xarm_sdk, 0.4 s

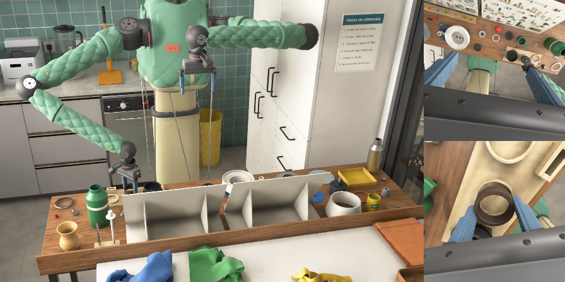R 496 -320 855, 0 0 -100, -77 -64 0, 58. L 697 -28 1415, 0 0 -100, 0 -100 0, 110. Base. Camera 2303 -350 2081, -85 20 -48, 23 97 1
right.set_servo_cartesian([496.0, -319.6, 854.9, 179.9, -0.2, -50.1])
right.set_gripper_position(450)
left.set_servo_cartesian([696.7, -28.2, 1414.6, -179.9, 0.1, 0.1])
left.set_gripper_position(850)
base.move(0.0, 0.0, 0.0)

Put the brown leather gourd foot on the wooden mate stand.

right.set_servo_cartesian([495.2, -319.2, 846.6, 180.1, -0.3, -50.1])
right.set_gripper_position(375)
left.set_servo_cartesian([695.7, -29.8, 1415.1, -179.9, 0.0, 0.1])
base.move(0.0, 0.1, 0.0)
